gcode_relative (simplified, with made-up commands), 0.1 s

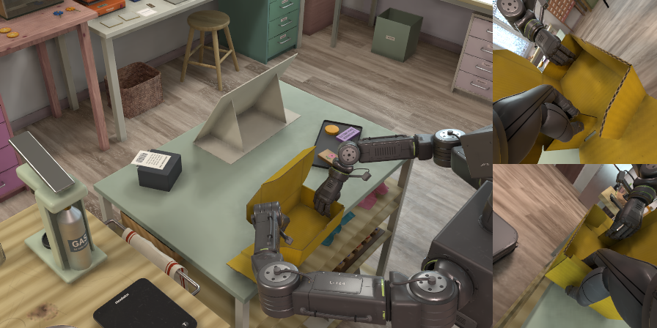R 540 -152 824, 0 -9 -100, 2 100 -9, 4, tips 13 32 103, 18 48 104, 3 50 104, -10 52 101, -23 51 92. L 581 65 845, 21 6 -98, -14 99 3, 0, tips 12 -32 103, 18 -42 105, 4 -41 105, -10 -39 101, -23 -42 91. Base. Camera -111 968 2027, 52 -58 -62, -74 -68 1

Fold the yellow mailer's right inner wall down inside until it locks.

T1 G91 G1 X-0.6 Y-0.5 Z-0.9 A0.0 B0.0 C0.0 S0.0
T1 M100 (little) 0.1 1.2 0.7
